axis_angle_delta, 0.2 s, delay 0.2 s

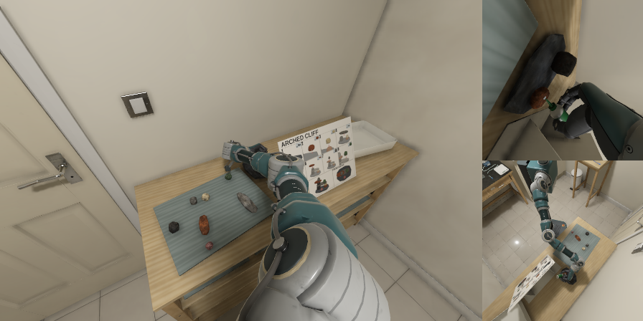R 346 -714 72, -86 -31 -40, 41 -89 -20, 25, tips 16 27 124, 24 67 126, 7 66 125, -10 43 56, -22 42 51. Base. Head -57 41. Camera 98 -78 671, 40 -63 -66, -84 -54 0

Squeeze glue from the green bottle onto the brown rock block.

position: 0.0 0.0 -0.5; gripper: 1.0; thumb: 0.2 1.8 -0.5; index: -0.1 -0.9 -0.2; middle: -0.1 -0.9 -0.3; ring: 0.0 0.0 0.0; little: 0.0 0.0 0.0
base: 0.0 0.0 0.0
head: 0.1 0.0
